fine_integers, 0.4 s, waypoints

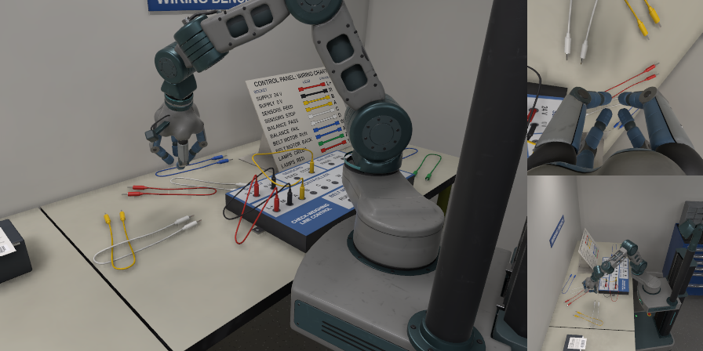R 597 -20 963, 34 -22 -92, 76 -51 40, 23, tips 0 -21 158, 21 0 157, 0 21 157, -21 0 157. Base. Camera -93 601 1317, 53 -75 -41, -82 -58 0
59705,-1951,96292,24447,13002,2831,2288,0,-2136,15767,2075,0,15706,0,2052,15703,-2057,0,15719,0,0,0

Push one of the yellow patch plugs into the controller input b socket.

64012,4592,94540,20298,17044,1990,2288,0,-2132,15769,2033,0,15718,0,2008,15715,-2017,0,15732,-2,5,1
